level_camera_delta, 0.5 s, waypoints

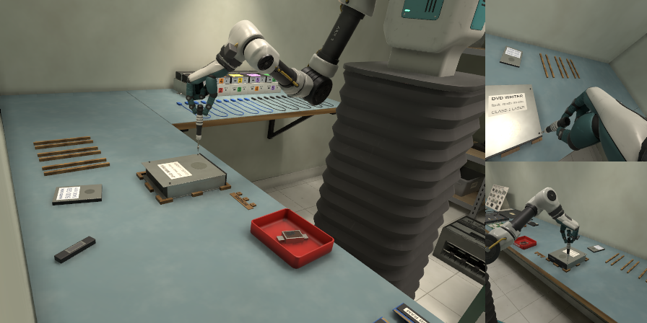R -92 256 921, -1 100 -3, -99 -1 16, 5, tips 15 32 124, 16 60 125, 6 44 66, -10 40 59, -20 38 54. Base. Camera 1226, 4 40 92, 100 -9 0

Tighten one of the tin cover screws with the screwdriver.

R498498498499386499495t502511497i501490497m500500500r500500500l501500500 B500500500
